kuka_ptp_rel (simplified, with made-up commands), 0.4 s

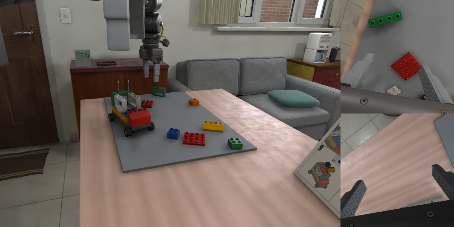R joints 147 2 -135 110 -33 41 -164, 457 -74 1162, 0 0 -100, 0 100 0, 110. L joints 113 75 -127 89 -76 6 -43, 418 612 941, 0 -1 -100, 56 -83 1, 76. Torso joints 763. Base. Camera 510 -375 1184, -1 92 -38, 100 2 2

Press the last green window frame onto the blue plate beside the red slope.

R: PTP_REL {A1 0.07, A2 0.10, A3 0.01, A4 0.17, A5 0.01, A6 -0.08, A7 0.04}
L: PTP_REL {A1 -7.75, A2 -4.25, A3 0.82, A4 -16.45, A5 4.78, A6 5.33, A7 10.22}
